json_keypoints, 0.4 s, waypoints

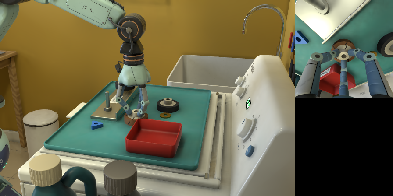R 536 45 975, 5 -1 -100, 94 33 4, 24, tips 0 -20 146, 18 10 146, -16 9 146. Base. Camera 769 -815 1379, -21 90 -38, 97 23 1
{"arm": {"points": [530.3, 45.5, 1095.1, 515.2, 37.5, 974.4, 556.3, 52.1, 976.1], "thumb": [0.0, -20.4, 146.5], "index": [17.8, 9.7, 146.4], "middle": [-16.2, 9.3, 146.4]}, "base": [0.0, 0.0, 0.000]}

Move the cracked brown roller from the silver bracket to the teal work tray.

{"arm": {"points": [537.4, 67.4, 1125.2, 513.6, 56.9, 1004.5, 568.3, 76.3, 1006.0], "thumb": [0.0, -29.9, 146.4], "index": [25.2, 14.8, 146.3], "middle": [-25.8, 14.2, 146.3]}, "base": [-0.2, -0.2, 0.000]}
